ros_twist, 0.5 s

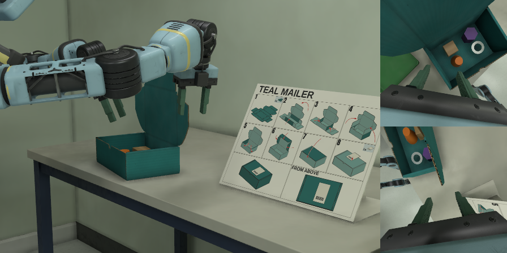R 645 -214 982, -3 17 -98, 100 1 -3, 56. L 541 111 925, 30 -21 -93, -68 -73 -6, 64. Base. Camera -61 -1662 1235, 43 89 -18, 90 -44 -1

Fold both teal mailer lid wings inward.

right_twist: {linear: {x: 0.000, y: 0.000, z: 0.000}, angular: {x: 0.00, y: 0.00, z: 0.00}}
right_gripper: {position: 0.056}
left_twist: {linear: {x: 0.109, y: 0.164, z: 0.076}, angular: {x: 0.20, y: 0.19, z: -1.04}}
left_gripper: {position: 0.056}
cmd_vel: {linear: {x: 0.000, y: 0.000}, angular: {z: 0.000}}
